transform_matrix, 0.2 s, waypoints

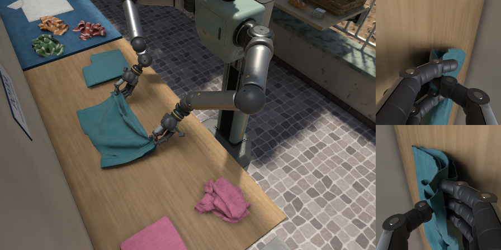R 601 -189 923, 79 0 -61, -61 1 -79, 1, tips 0 -7 143, 23 11 146, 0 12 145, -23 12 147. L 588 193 916, 80 0 -60, 60 0 80, 0, tips 0 -1 140, 23 15 138, 0 -16 148, -23 14 139. Base. Camera 856 879 1898, -35 -53 -77, -83 56 -1
right matrix: -0.009 -0.612 0.791 0.601 -1.000 0.012 -0.003 -0.189 -0.008 -0.791 -0.612 0.923; gripper: 0.001; thumb: 0.000 -0.007 0.143; index: 0.023 0.011 0.146; middle: 0.000 0.012 0.145; ring: -0.023 0.012 0.147
left matrix: 0.002 0.603 0.798 0.588 1.000 -0.001 -0.001 0.193 0.000 0.798 -0.603 0.916; gripper: 0.000; thumb: 0.000 -0.001 0.140; index: 0.023 0.015 0.138; middle: 0.000 -0.016 0.148; ring: -0.023 0.014 0.139
base: 0.000 0.000 0.000

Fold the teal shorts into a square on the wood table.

right matrix: -0.009 -0.597 0.802 0.583 -1.000 0.010 -0.004 -0.189 -0.005 -0.802 -0.597 0.908; gripper: 0.000; thumb: 0.000 0.004 0.137; index: 0.023 0.012 0.146; middle: 0.000 -0.004 0.138; ring: -0.023 0.011 0.146
left matrix: 0.001 0.594 0.804 0.566 1.000 0.001 -0.002 0.193 -0.002 0.804 -0.594 0.903; thumb: 0.000 -0.019 0.127; middle: 0.000 0.010 0.138; ring: -0.023 0.015 0.138
